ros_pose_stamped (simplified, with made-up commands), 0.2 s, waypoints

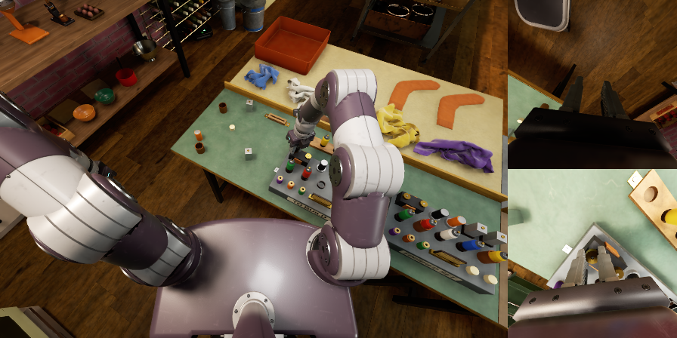R 499 -173 111, 5 2 -100, 35 -94 -1, 22. L 265 453 227, 0 0 -100, 0 100 0, 34. Base. Head 0 62. Camera 7 3 863, 47 0 -88, 0 -100 0
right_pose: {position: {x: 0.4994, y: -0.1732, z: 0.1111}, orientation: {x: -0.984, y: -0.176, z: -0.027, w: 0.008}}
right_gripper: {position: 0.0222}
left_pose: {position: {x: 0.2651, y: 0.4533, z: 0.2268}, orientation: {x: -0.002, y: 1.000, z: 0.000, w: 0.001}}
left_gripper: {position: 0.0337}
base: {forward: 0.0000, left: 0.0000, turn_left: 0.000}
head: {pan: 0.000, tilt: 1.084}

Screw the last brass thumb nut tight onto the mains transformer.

right_pose: {position: {x: 0.4965, y: -0.1751, z: 0.1085}, orientation: {x: -0.991, y: -0.131, z: -0.020, w: 0.012}}
right_gripper: {position: 0.0004}
left_pose: {position: {x: 0.2649, y: 0.4528, z: 0.2271}, orientation: {x: -0.002, y: 1.000, z: 0.000, w: 0.001}}
base: {forward: 0.0000, left: -0.0001, turn_left: 0.000}
head: {pan: -0.002, tilt: 1.084}
